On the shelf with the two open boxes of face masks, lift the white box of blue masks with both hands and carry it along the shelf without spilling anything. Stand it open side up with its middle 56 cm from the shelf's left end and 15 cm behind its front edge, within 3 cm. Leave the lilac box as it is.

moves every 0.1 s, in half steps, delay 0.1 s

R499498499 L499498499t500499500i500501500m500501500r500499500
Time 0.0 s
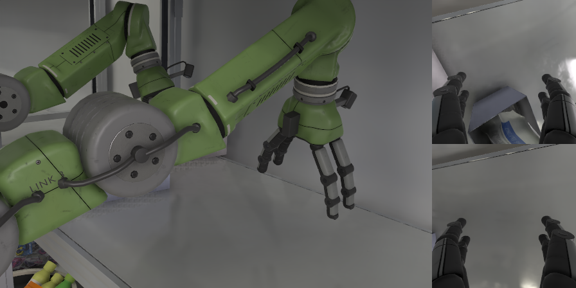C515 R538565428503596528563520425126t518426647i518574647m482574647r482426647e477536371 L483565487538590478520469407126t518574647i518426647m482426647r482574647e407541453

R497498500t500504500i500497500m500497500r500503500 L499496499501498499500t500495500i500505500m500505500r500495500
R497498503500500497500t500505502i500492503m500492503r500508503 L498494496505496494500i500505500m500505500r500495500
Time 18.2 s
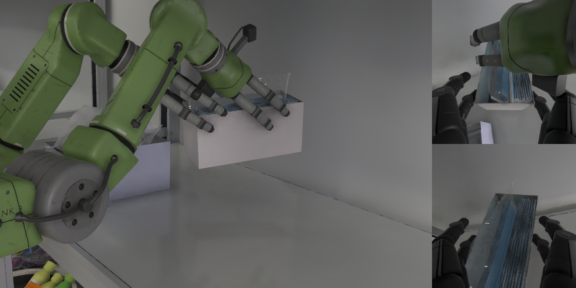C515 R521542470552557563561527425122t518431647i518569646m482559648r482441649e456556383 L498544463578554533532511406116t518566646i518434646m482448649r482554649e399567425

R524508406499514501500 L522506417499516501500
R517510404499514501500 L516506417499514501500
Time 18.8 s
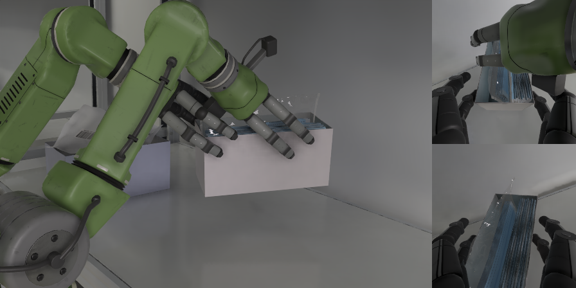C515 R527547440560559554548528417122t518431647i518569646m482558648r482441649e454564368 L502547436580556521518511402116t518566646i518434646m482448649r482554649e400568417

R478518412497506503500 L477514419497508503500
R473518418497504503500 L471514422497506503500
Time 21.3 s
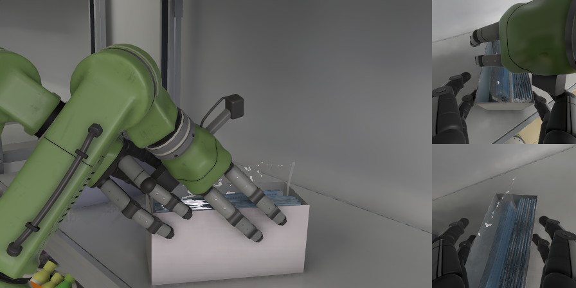C515 R512564405555567550549522416122t518431647i518569646m482563648r482436648e433576342 L488563400577562518520503402116t518566646i518434646m482448649r482555649e385576404

Rm500504499 Lt500502500i500498500m500499500r500502500
Rm500498501 Lt500503500i500497500m500498500r500502500
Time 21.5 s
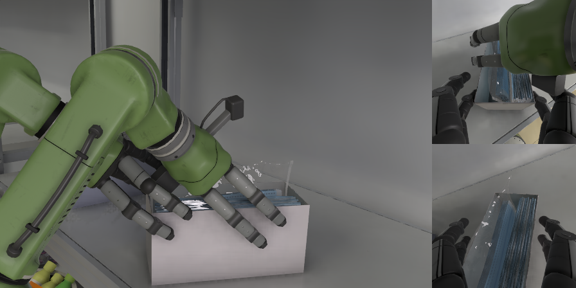C515 R512564405555567550550522416122t518431646i518569646m482573645r482427645e433576342 L488563400577562518520503402117t518567646i518433646m482446649r482556649e385576404

R499496499m500496501 L497496500t500503500i500497500m500498500r500502500
R499488499r500502501 L493490499i500499500m500496500r500503500
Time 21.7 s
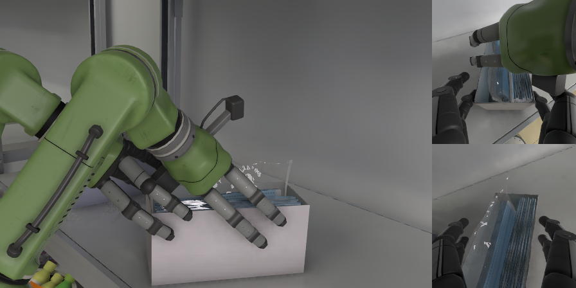C515 R512564405555567550550522416122t518431646i518569646m482571646r482425644e433576342 L488563400577562518520503402122t518569646i518431646m482445649r482557649e385576404

R497480500501500499500r500503501 L487482496500500497500t500499500i500502500m500493499r500505499
R497468500r500504502 L480472495t500497500i500504500m500492498r500506498
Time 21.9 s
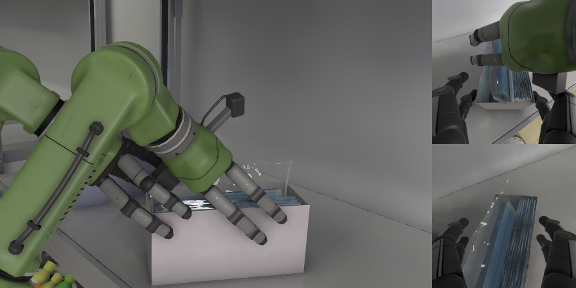C515 R512563404555567551550523416122t518431646i518569646m482569647r482426645e433576342 L487562400577562518520503402124t518570646i518430646m482443649r482559649e385576404

R497458500501500496500r500504502 L474462498501500496500m500493498r500505498
R499448501501500493500r500504501 L469454498502500491500t500498500r500504498
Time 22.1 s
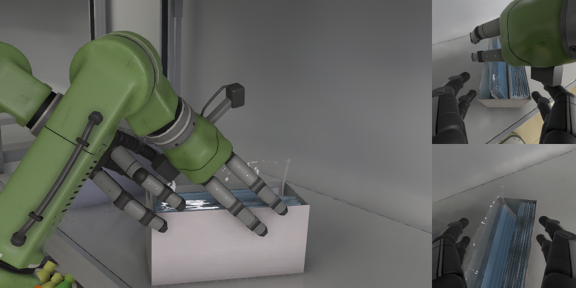C515 R512559405555566551550523416122t518431646i518569646m482569646r482428646e434575343 L485559399578561518520503402118t518568646i518433646m482438648r482563648e384575404

R499442504501500490500 L463452499502500489500m500497499r500503499
R496444504502500489500 L466454501502498486500
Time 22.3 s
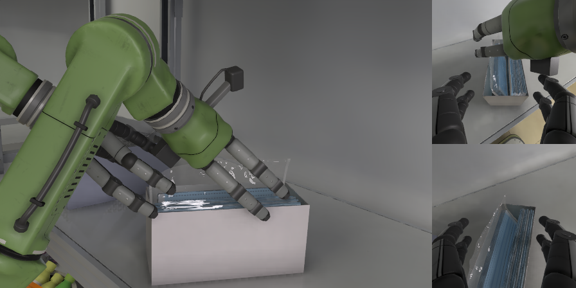C515 R512553405557564551550522416122t518431646i518569646m482569646r482430646e436573344 L482554399580558518520503402116t518567646i518434646m482436647r482565647e383575404

R496452504502500489500 L470460503504498487500
R497464503502500491500 L477470501502500489500
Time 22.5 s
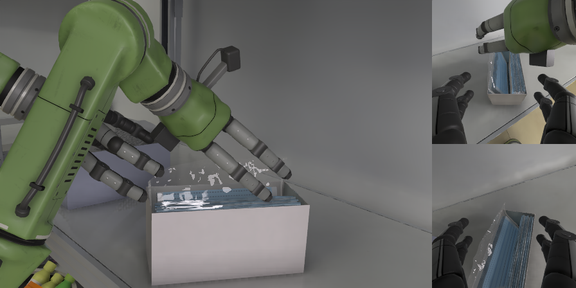C515 R512548405560561552551520417122t518431647i518569646m482569646r482431646e438571345 L479549400582553519521503402116t518567646i518434646m482435647r482566646e381575404

R499474501501500493500 L485478502502500491500m500499500
L492490500501500496500
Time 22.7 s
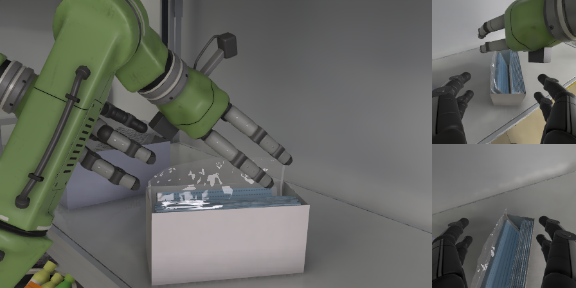C515 R512544406562559552552519417122t518431647i518569646m482569646r482431646e438570346 L477546400585550520521503402116t518566646i518434646m482435647r482566646e379575404

hold
hold
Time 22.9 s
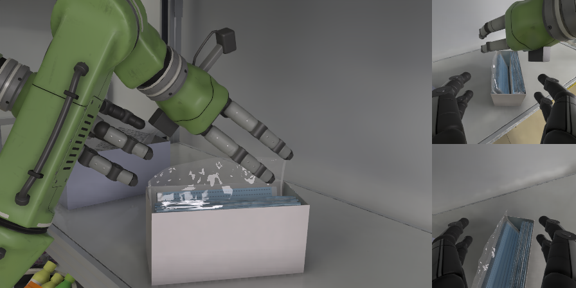C515 R512543406562559552552519417122t518431647i518569646m482569646r482431646e439570347 L476545400585549520521503402116t518567646i518434646m482434647r482566646e378575404

R497498500
L497498500
L496498502
L496500502
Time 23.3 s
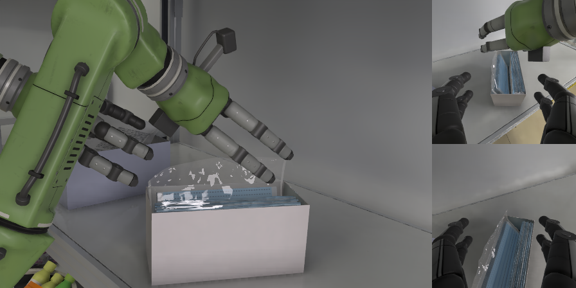C515 R512543406562559552552519417122t518431647i518569646m482569646r482431646e439570347 L476545400585549520521503402116t518567646i518434646m482434647r482566646e378575404

hold
hold
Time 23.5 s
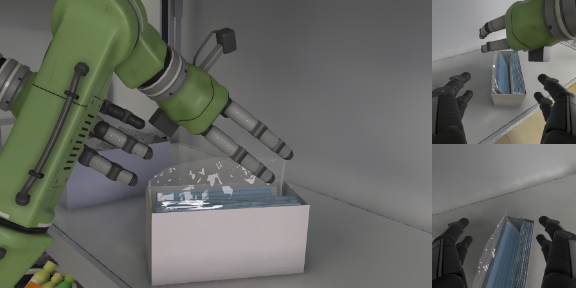C515 R512543406562559552552519417122t518431647i518569646m482569646r482431646e439570347 L476545400585549520521503402116t518567646i518434646m482434647r482566646e378575405

hold
hold
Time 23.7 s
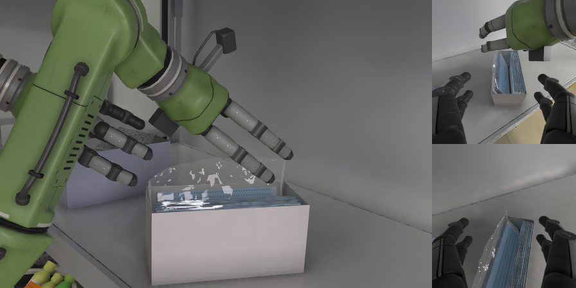C515 R512543406562559552552519417122t518431647i518569646m482569646r482431646e439570347 L476546400585549520521503402116t518567646i518434646m482434647r482566646e378575405

hold
hold
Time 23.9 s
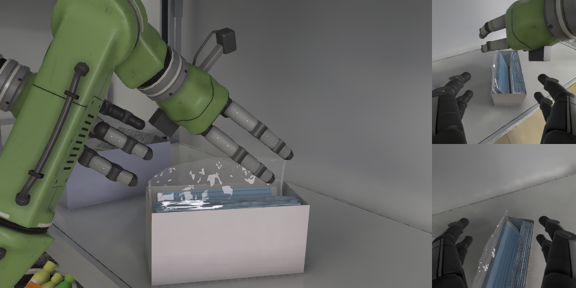C515 R512543406562559552552519417122t518431647i518569646m482569646r482431646e439570347 L476546400585549520521503402116t518567646i518434646m482434647r482566646e378575405

hold
hold
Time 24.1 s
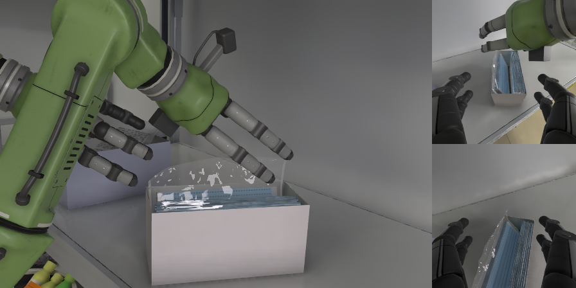C515 R512543406562559552552519417122t518431647i518569646m482569646r482431646e439570347 L476546400585549520521503402116t518567646i518434646m482434647r482566646e378575405

hold
hold
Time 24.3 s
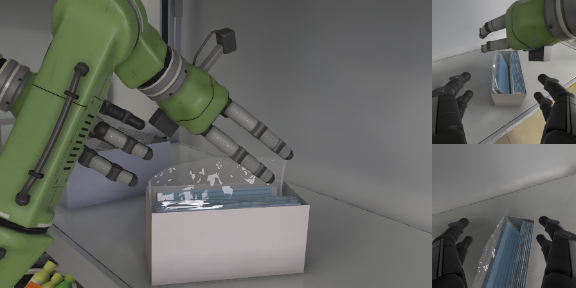C515 R512543406562559552552519417122t518431647i518569646m482569646r482431646e439570347 L476546400585549520521503402116t518567646i518434646m482434647r482566646e378575405

done
